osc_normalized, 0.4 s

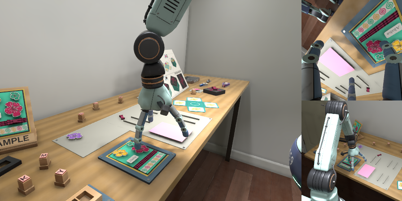R 429 32 49, -6 -16 -99, 98 16 -9, 142, tips 0 -83 147, 71 41 146, -71 41 147. Base. Camera 247 502 308, 38 -87 -31, -91 -41 2

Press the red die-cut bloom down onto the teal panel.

[0.005, -0.107, -0.084, 0.000, 0.000, 0.000, -1.00, 0.000, 0.000, 0.000, 0.000, 0.000, 0.000, 0.000, 0.000, 0.000, 0.000, 0.000, 0.000]
